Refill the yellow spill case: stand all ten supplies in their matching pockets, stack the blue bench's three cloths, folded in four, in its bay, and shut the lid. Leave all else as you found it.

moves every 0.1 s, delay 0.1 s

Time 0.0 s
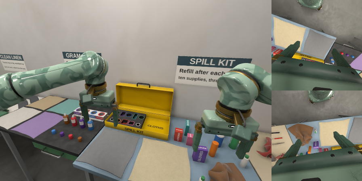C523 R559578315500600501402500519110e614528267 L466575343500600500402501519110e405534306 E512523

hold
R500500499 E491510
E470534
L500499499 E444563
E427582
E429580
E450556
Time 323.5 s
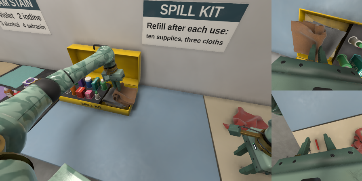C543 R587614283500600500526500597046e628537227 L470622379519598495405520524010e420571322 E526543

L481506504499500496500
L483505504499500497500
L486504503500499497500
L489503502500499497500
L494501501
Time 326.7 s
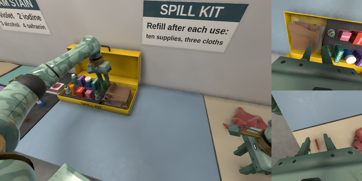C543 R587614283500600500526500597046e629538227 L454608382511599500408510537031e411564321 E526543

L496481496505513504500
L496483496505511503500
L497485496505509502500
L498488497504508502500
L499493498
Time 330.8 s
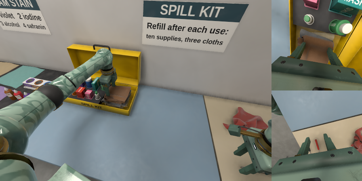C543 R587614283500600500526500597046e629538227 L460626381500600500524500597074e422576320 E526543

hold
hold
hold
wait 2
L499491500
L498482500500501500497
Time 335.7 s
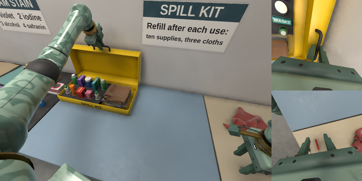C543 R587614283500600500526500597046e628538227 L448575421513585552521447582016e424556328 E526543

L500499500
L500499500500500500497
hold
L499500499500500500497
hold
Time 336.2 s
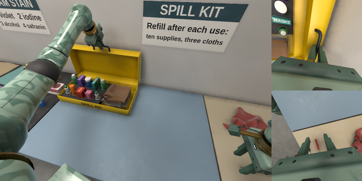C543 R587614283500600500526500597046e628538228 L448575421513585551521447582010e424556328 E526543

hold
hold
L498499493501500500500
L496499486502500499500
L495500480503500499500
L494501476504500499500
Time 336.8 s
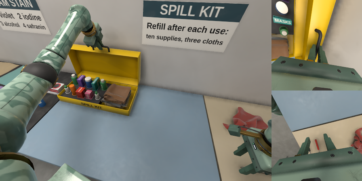C543 R587614283500600500526500597046e628538227 L447575417514583554520445581010e417560325 E526543

L493502473504500499500e472517483
L493504473503500499500e472514481
L494506473503500499500
L494507474503500499500
L494509474503501499506
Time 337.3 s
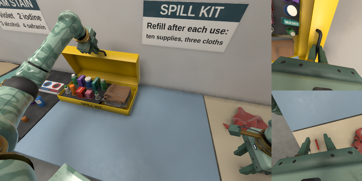C543 R587614283500600500526500597046e629538227 L444575404515578561519437575010e402566314 E526543

L494511475503501499500
L495512475503500499500
L495514476503500499500
L495515477503501499500e476497475
L496516477503501499500e477496474
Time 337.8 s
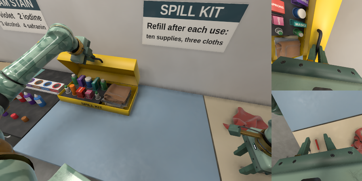C543 R588614283500600500526500597046e629538228 L441580391516572567517431570010e387565301 E526543

L497517478504500499500e481500474
L498518478504501499500e487508475
L498519479503501499500
L498520480503501498500
L498521481504501499500
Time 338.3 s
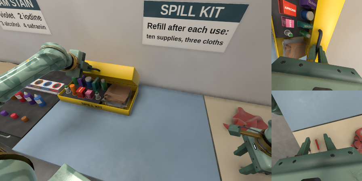C543 R588614283500600500526500597046e629538228 L438587380518566573516425564010e381571287 E526543

L498521482504501499500
L498521484504500499500
L498522484505500499500
L498523485505500499500
L498523486504500499500
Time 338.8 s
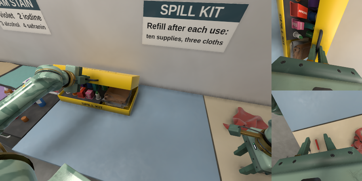C543 R588614283500600500526500597046e629538228 L435598370519559578514419557010e383585270 E526543

L498524487504501499500
L499524488505501499500
L499525489505500499500
L499525490505500499500
L499525492504500499500
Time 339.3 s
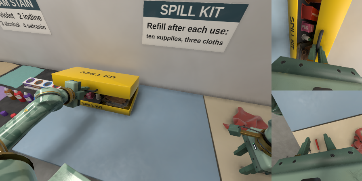C543 R588614283500600500526500597046e629538228 L434610363521552583512414550010e388593255 E526543

L499523493504500499500e512512479
L500520495503500499500e511510483
L500515496503500500500e508507488
L500508498e504504494
Le502502498
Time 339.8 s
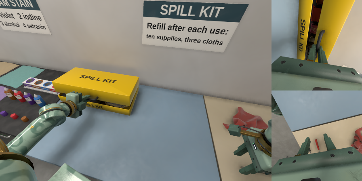C543 R587614283500600500526500597046e629537227 L433620360521546586511411545010e392597247 E526543

hold
hold
L500502500500500500500
L500506499501500500500
L500508499502500500500
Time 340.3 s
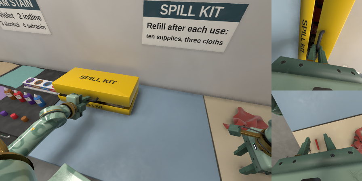C543 R587614283500600500526500597046e629537228 L433622360522545587511411544010e392598247 E526543

L500509499
L500509499501500500500
L500509499501500500500
L500508499502500500500
L500507499
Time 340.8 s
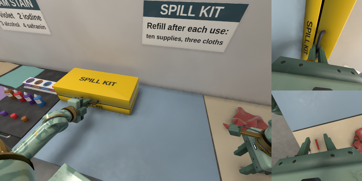C543 R587614283500600500526500597046e629537228 L433626359522542588510409541010e395600244 E526543

hold
hold
L500501500
hold
L500501500500500500516
hold
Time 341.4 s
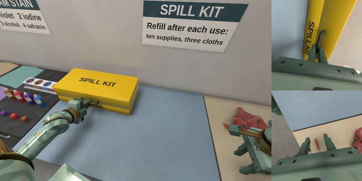C543 R587614283500600500526500597046e629537228 L433627359522542588510409541026e395600244 E526543

hold
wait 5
L499499500
hold
hold
hold
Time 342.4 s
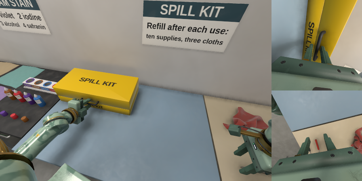C543 R587614283500600500526500597046e629537227 L433627359522542588510409541026e395600244 E526543

L498496492
L496492484500500500511
L494489477
L493487474499500500518
L494484476496500501500e489483482
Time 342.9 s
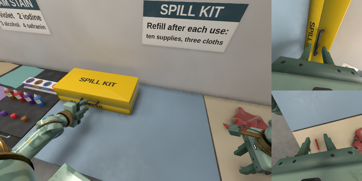C543 R587614283500600500526500597046e629537228 L430623351522543588510410542052e392595236 E526543

L495481480492500502511e485481492
L496478484489500503500e479477504
L496478486486501504507e475474513
L497480489487501504500e476476517
L498484491490500503500
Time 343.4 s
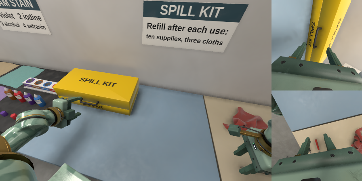C543 R587614283500600500526500597046e629537228 L428611342519561577515421559070e382583237 E526543

L499490495494500502500
hold
hold
hold
hold
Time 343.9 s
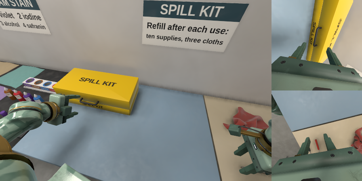C543 R587614283500600500526500597046e629537227 L428609341519564574516423562070e379580240 E526543

hold
hold
hold
hold
hold
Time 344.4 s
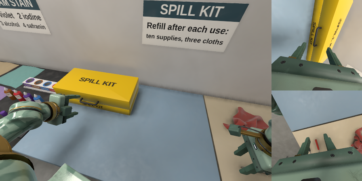C543 R587614283500600500526500597046e629537227 L428609341519564574516423562070e379580240 E526543

done
